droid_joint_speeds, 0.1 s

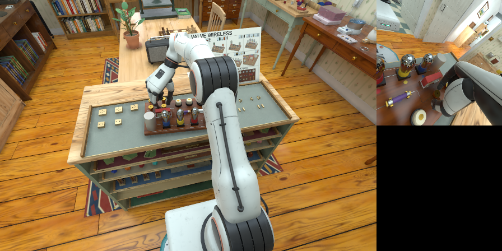R joints -1 45 65 -2 108 -159, 662 115 61, 2 0 -100, -47 88 -1, 18, tips 21 39 176, 21 95 178, 9 62 105, -14 57 94, -31 55 84. Torso joints 461. Base. Camera 17 139 673, 62 -14 -77, -23 -97 0

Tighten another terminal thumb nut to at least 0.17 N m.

[0.00, 0.01, -0.02, -0.02, 0.03, -0.04, 0.87, 0.000, 0.000, 0.000, 0.000, 0.000, 0.000, 0.000, 0.000, 0.000, 0.000, 0.000, 0.000, 0.000, 0.000, 0.000, 0.000, 0.000, 0.000, 0.00]
